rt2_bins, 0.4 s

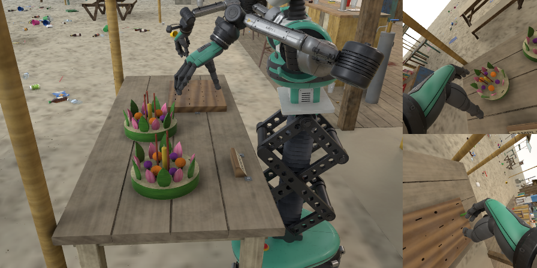R 522 -359 190, -24 -12 -96, 66 -75 -8, 23, tips 15 28 124, 24 66 125, 6 66 125, -10 40 66, -22 39 60. L 349 397 282, -1 1 -100, -94 -34 0, 96, tips 15 12 123, 21 -106 124, 4 -106 125, -13 -107 122, -28 -104 102. Base. Camera 219 1340 612, 11 -88 -45, -99 -13 0

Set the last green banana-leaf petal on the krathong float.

0 128 128 128 128 128 128 193 128 128 128 128 128 128 128 128 128 128 128 128 128 128 128 128 128 128 128 128 128 0 128 128 128 128 128 128 128 128 128 128 128 128 128 128 128 127 115 122
